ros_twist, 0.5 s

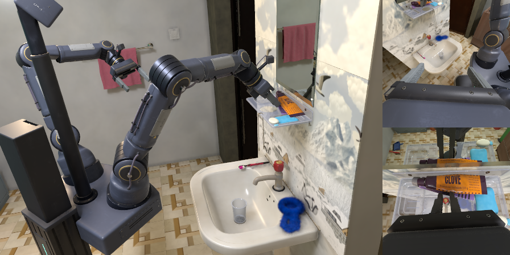R 535 -499 506, 47 -41 -78, -66 -75 0, 16. L 379 65 575, -2 -79 -62, -99 9 -8, 110. Camera -467 -924 931, 69 58 -42, 60 -79 -11

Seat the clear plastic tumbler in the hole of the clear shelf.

right_twist: {linear: {x: -0.012, y: 0.014, z: 0.002}, angular: {x: 0.00, y: 0.00, z: 0.00}}
right_gripper: {position: 0.016}
left_twist: {linear: {x: 0.000, y: 0.000, z: 0.000}, angular: {x: 0.00, y: 0.00, z: 0.00}}
left_gripper: {position: 0.110}
